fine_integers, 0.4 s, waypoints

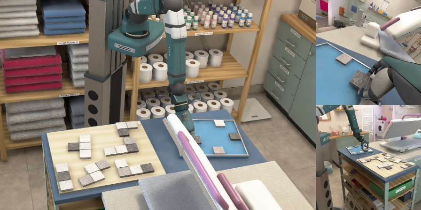R 523 -320 904, 25 15 -96, 52 -86 0, 26, tips 16 18 124, 16 73 126, 6 45 63. Base. Camera 908 -1768 2099, -30 77 -57, 90 42 10
52313,-31985,90401,-29170,-8144,-4332,2571,1615,1818,12447,1580,7309,12557,621,4468,6280,0,0,0

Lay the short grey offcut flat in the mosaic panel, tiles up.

52306,-31997,88845,-29155,-8159,-4357,1021,1790,3914,12052,1795,5231,12052,620,4470,6270,13,-1,0
